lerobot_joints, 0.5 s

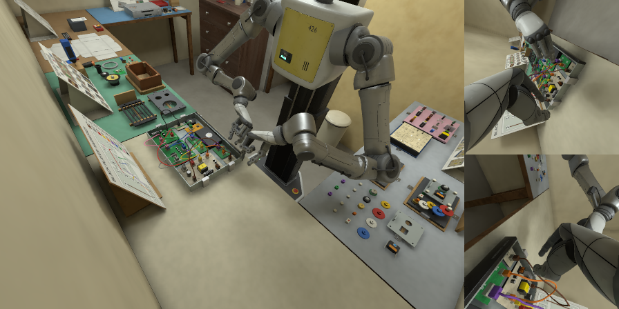R joints 26 39 -79 133 -11 -55 -3, 427 8 117, 69 6 -72, -4 100 5, 10, tips 15 32 134, 17 70 136, 6 47 80, -11 43 71. L joints 11 41 -15 123 -120 66 116, 492 155 169, 57 0 -82, 0 100 0, 11, tips 15 -31 135, 16 -70 136, 7 -47 80, -11 -44 71. Torso joints 819. Base. Camera 896 491 760, -47 -48 -74, -77 63 7
{"right_j1.pos": 25.9, "right_j2.pos": 38.7, "right_j3.pos": -78.9, "right_j4.pos": 132.6, "right_j5.pos": -10.6, "right_j6.pos": -54.8, "right_j7.pos": -3.2, "right_grip.pos": 10, "right_thumb_x.pos": 15.5, "right_thumb_y.pos": 31.7, "right_thumb_z.pos": 133.8, "right_index_x.pos": 16.7, "right_index_y.pos": 69.6, "right_index_z.pos": 135.6, "right_middle_x.pos": 6.4, "right_middle_y.pos": 47.1, "right_middle_z.pos": 79.9, "right_ring_x.pos": -10.7, "right_ring_y.pos": 43.2, "right_ring_z.pos": 71.3, "left_j1.pos": 11.1, "left_j2.pos": 41.3, "left_j3.pos": -14.8, "left_j4.pos": 123.1, "left_j5.pos": -120.2, "left_j6.pos": 66.3, "left_j7.pos": 116.4, "left_grip.pos": 10, "left_thumb_x.pos": 15.4, "left_thumb_y.pos": -31.4, "left_thumb_z.pos": 134.6, "left_index_x.pos": 16.2, "left_index_y.pos": -69.8, "left_index_z.pos": 135.9, "left_middle_x.pos": 7.0, "left_middle_y.pos": -47.0, "left_middle_z.pos": 80.2, "left_ring_x.pos": -10.7, "left_ring_y.pos": -43.6, "left_ring_z.pos": 71.1, "t1.pos": 818.9, "forward.pos": 0.0, "left.pos": 0.0, "turn_left.pos": 0.0}

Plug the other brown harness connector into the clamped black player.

{"right_j1.pos": 38.3, "right_j2.pos": 54.4, "right_j3.pos": -70.5, "right_j4.pos": 140.7, "right_j5.pos": 13.5, "right_j6.pos": -52.7, "right_j7.pos": -2.0, "right_grip.pos": 10, "right_thumb_x.pos": 15.7, "right_thumb_y.pos": 31.8, "right_thumb_z.pos": 133.8, "right_index_x.pos": 16.7, "right_index_y.pos": 69.0, "right_index_z.pos": 135.1, "right_middle_x.pos": 6.3, "right_middle_y.pos": 47.2, "right_middle_z.pos": 80.2, "right_ring_x.pos": -10.7, "right_ring_y.pos": 43.2, "right_ring_z.pos": 71.4, "left_j1.pos": 18.9, "left_j2.pos": 39.1, "left_j3.pos": -15.1, "left_j4.pos": 122.3, "left_j5.pos": -120.9, "left_j6.pos": 71.5, "left_j7.pos": 121.0, "left_grip.pos": 11, "left_thumb_x.pos": 15.4, "left_thumb_y.pos": -31.3, "left_thumb_z.pos": 134.6, "left_index_x.pos": 16.1, "left_index_y.pos": -69.6, "left_index_z.pos": 135.9, "left_middle_x.pos": 6.2, "left_middle_y.pos": -47.1, "left_middle_z.pos": 80.1, "left_ring_x.pos": -10.7, "left_ring_y.pos": -43.6, "left_ring_z.pos": 71.2, "t1.pos": 819.4, "forward.pos": 0.0, "left.pos": 0.0, "turn_left.pos": 0.0}
